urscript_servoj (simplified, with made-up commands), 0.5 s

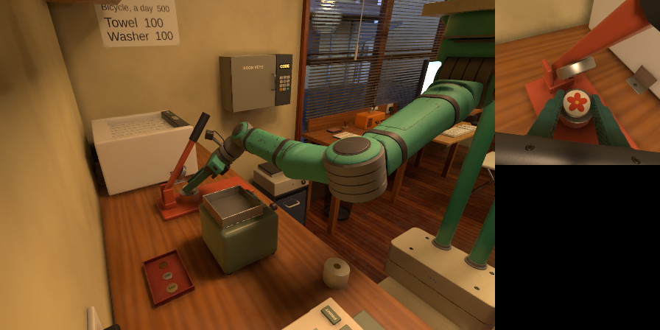R joints -8 74 97 100 152 63 -70, 657 -486 892, 60 -44 -67, -59 -81 0, 46. Camera 875 296 1332, -46 -78 -42, -86 51 -2
servoj([-0.1414, 1.2913, 1.6996, 1.7442, 2.6458, 1.1029, -1.2230])
rq_move(163)

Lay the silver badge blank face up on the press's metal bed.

servoj([-0.1381, 1.2858, 1.7016, 1.7379, 2.6535, 1.0994, -1.2244])
rq_move(129)
